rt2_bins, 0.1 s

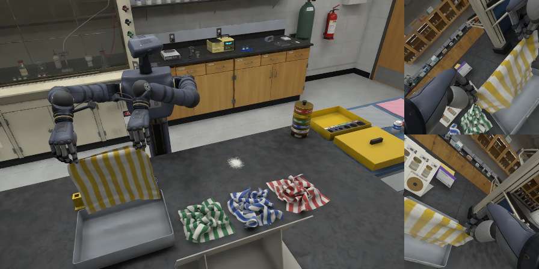R 751 -257 356, 20 1 -98, 98 4 20, 0, tips 16 41 124, 23 52 126, 4 51 125, -13 47 121, -28 49 109. L 717 -34 357, 19 -4 -98, -96 19 -20, 0, tips 14 -37 125, 18 -51 125, 3 -50 125, -13 -47 122, -28 -49 109. Base. Camera 1571 103 899, -84 11 -52, 16 99 -5

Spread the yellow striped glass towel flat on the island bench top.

0 128 128 128 128 128 128 255 128 128 128 128 128 128 128 128 128 128 128 128 128 128 128 128 128 128 128 128 128 255 128 128 128 128 128 128 128 128 128 128 128 128 128 128 128 128 128 128
